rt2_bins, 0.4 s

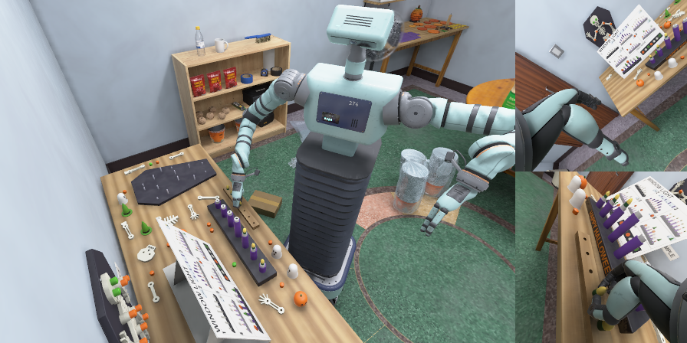R 333 -319 17, 0 0 -100, 97 25 0, 4, tips 15 26 91, 15 48 93, 5 36 62. L 419 350 372, 0 0 -100, -91 42 0, 81, tips 13 10 103, 18 -89 104, 3 -90 105. Base. Camera 1057 179 957, -67 -37 -65, -47 88 -2

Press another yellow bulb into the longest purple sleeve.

0 130 129 152 127 126 128 254 129 131 126 129 126 127 128 128 124 128 128 128 128 128 128 0 128 128 128 128 128 128 128 128 128 128 128 128
